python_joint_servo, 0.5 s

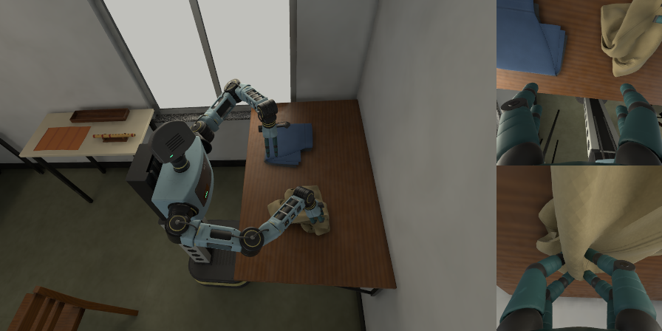R joints 76 10 -88 63 -119 71 143, 616 -27 59, 34 0 -94, -7 100 -2, 11, tips 19 -13 131, 19 14 132, -19 13 131, -19 -13 131. L joints 109 62 -84 117 -71 106 -25, 395 233 299, 0 0 -100, 12 -99 0, 112, tips 19 66 131, 19 -66 131, -19 -66 131, -19 66 131. Torso joints 687. Base. Camera 499 -617 1326, -16 57 -81, 99 9 -13
right.servo_j([1.327, 0.172, -1.542, 1.100, -2.075, 1.247, 2.502])
right.gripper.move(0.011)
right.move_thumb(0.019, -0.013, 0.131)
right.move_index(0.019, 0.014, 0.132)
right.move_middle(-0.019, 0.013, 0.131)
right.move_ring(-0.019, -0.013, 0.131)
left.servo_j([1.905, 1.073, -1.466, 2.036, -1.244, 1.849, -0.437])
left.gripper.move(0.112)
left.move_thumb(0.019, 0.066, 0.131)
left.move_index(0.019, -0.066, 0.131)
left.move_middle(-0.019, -0.066, 0.131)
left.move_ring(-0.019, 0.066, 0.131)
torso.move(0.687)
base.move(0.000, 0.000, 0.000)

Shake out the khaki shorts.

right.gripper.move(0.000)
right.move_thumb(0.019, -0.003, 0.131)
right.move_index(0.019, 0.007, 0.131)
right.move_middle(-0.019, 0.006, 0.131)
right.move_ring(-0.019, -0.004, 0.131)
